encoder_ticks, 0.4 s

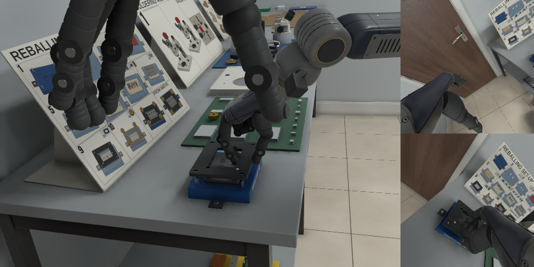R joints -36 -9 7 105 -21 -62 32, 408 -99 54, 5 -4 -100, 100 0 5, 19, tips 14 29 124, 22 63 125, 6 63 125, -11 43 56, -22 42 51. L joints -36 76 81 135 -47 -107 -85, 362 290 302, 0 0 -100, -100 0 0, 96, tips 15 12 123, 21 -106 124, 4 -106 125, -13 -107 122, -28 -104 102. Torso joints 640. Base. Camera 272 521 390, 30 -86 -41, -95 -29 -9
1640,1941,2132,3242,1809,1342,2414,19,14,29,124,22,63,125,6,63,125,-11,43,56,-22,42,51,1633,2908,2964,3585,1508,826,1079,96,15,12,123,21,-106,124,4,-106,125,-13,-107,122,-28,-104,102,640,0,0,2048

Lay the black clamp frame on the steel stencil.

1641,1937,2131,3234,1806,1354,2420,4,19,71,103,20,41,116,5,43,115,-10,43,56,-22,41,51,1633,2908,2965,3585,1508,826,1079,96,15,12,123,21,-106,124,4,-106,125,-13,-107,122,-28,-104,102,640,0,0,2048
